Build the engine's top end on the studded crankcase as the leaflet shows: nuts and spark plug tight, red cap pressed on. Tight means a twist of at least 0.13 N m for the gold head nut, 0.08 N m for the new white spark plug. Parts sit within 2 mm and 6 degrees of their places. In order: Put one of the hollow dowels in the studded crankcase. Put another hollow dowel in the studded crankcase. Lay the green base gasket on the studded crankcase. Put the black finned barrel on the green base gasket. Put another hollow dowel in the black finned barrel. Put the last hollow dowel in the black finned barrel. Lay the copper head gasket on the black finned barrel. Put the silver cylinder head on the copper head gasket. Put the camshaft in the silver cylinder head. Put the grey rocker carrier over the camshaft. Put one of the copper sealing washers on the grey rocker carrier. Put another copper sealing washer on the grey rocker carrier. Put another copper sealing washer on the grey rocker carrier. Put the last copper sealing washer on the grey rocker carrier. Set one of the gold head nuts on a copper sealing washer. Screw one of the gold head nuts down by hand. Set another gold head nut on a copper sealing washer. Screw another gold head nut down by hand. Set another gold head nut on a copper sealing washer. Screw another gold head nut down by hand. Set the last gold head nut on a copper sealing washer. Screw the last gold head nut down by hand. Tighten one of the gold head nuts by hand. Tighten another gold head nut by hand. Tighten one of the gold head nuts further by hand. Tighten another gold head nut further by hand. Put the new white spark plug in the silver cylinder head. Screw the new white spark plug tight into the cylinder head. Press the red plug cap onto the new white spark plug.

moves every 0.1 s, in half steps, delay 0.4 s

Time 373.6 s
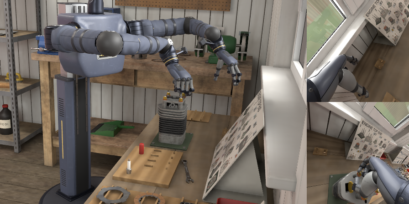C517 R537613627501600500566500425008t518532607i518567610m507543574r490540566l478539560e465555585 L590605672499600500426499567094t515508624i524399625m506399625r490459566l479461560e552553767

R528500523 L505502507
R528502523t502500500
R517500529
R498502544t509501499 L504502501
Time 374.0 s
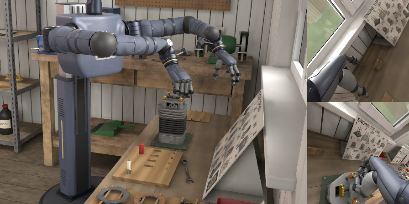C517 R538612621500600500565500424007t516531606i518563608m507543574r490540566l478539560e463555584 L588604670500600500427500568094t515508624i524399625m506399625r490459566l479461560e552552766

R488504535t510502498
R480502501t503501499
R473498479t501500500 L496496496
R468498476t499500501e478494477
